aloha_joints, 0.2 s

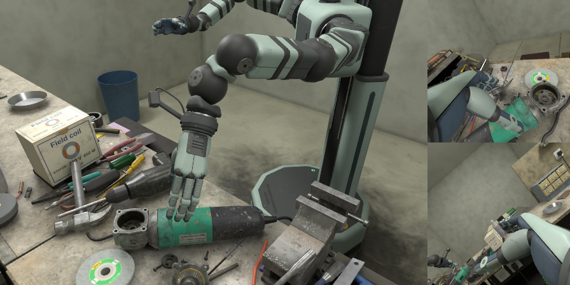R joints 110 42 47 94 -38 -11 13, 577 -38 251, -16 99 6, 99 15 7, 81, tips 13 -10 103, 18 89 104, 3 90 105, -11 90 102. L joints 97 59 109 34 68 44 -31, 544 677 126, 37 2 -93, 8 -100 1, 81, tips 13 10 103, 18 -89 104, 3 -90 105, -11 -90 102. Torso joints 572. Camera 492 1119 505, -4 -85 -53, -100 6 -1
[1.695, 1.031, 1.905, 0.596, 1.188, 0.769, -0.547, 1.00, 0.013, 0.010, 0.103, 0.018, -0.089, 0.104, 0.003, -0.090, 0.105, -0.011, -0.090, 0.102, 1.916, 0.731, 0.824, 1.632, -0.666, -0.189, 0.232, 1.00, 0.013, -0.010, 0.103, 0.018, 0.089, 0.104, 0.003, 0.090, 0.105, -0.011, 0.090, 0.102, 0.572]

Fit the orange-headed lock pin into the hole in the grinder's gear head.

[1.671, 1.038, 1.903, 0.620, 1.184, 0.760, -0.522, 1.00, 0.013, 0.010, 0.103, 0.018, -0.089, 0.104, 0.003, -0.089, 0.105, -0.011, -0.090, 0.102, 1.916, 0.730, 0.824, 1.632, -0.666, -0.189, 0.232, 1.00, 0.013, -0.010, 0.103, 0.018, 0.089, 0.104, 0.003, 0.090, 0.105, -0.011, 0.090, 0.102, 0.571]
